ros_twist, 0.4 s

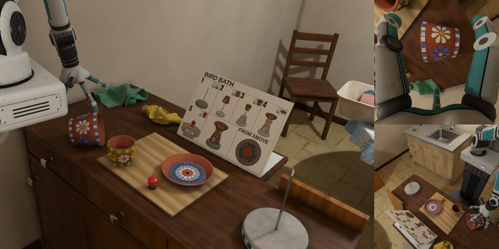R 407 343 986, 17 -8 -98, -3 100 -8, 158, tips 0 -100 141, 95 -31 141, 58 81 141, -59 81 141, -113 -36 129. Base. Camera -113 -769 1591, 61 62 -50, 74 -66 8

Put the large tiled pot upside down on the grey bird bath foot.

twist: {linear: {x: -0.023, y: 0.018, z: -0.056}, angular: {x: -0.26, y: -0.55, z: -0.14}}
gripper: {position: 0.158}
thumb: {thumb_x: 0.000, thumb_y: 0.000, thumb_z: 0.000}
index: {index_x: 0.000, index_y: 0.000, index_z: 0.000}
middle: {middle_x: 0.000, middle_y: 0.000, middle_z: 0.000}
ring: {ring_x: 0.000, ring_y: 0.000, ring_z: 0.000}
little: {little_x: 0.012, little_y: 0.003, little_z: 0.008}
cmd_vel: {linear: {x: 0.000, y: 0.000}, angular: {z: 0.000}}
